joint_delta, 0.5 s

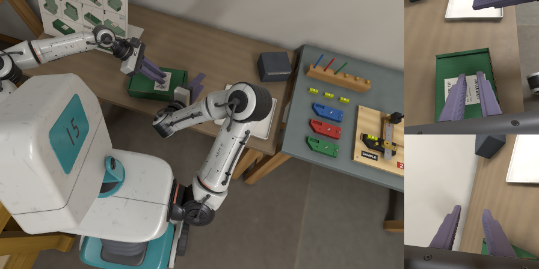R joints 137 16 -133 138 51 -92 44, 497 -182 155, 90 -31 -32, -34 -1 -94, 40. L joints 112 27 -111 85 -41 51 -48, 520 -23 104, 2 -64 -77, -100 -3 0, 20. Torso joints 216. Base. Camera -16 -227 929, 37 1 -93, 15 -99 5

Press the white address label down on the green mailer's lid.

L473506492510484475490500 B500500500
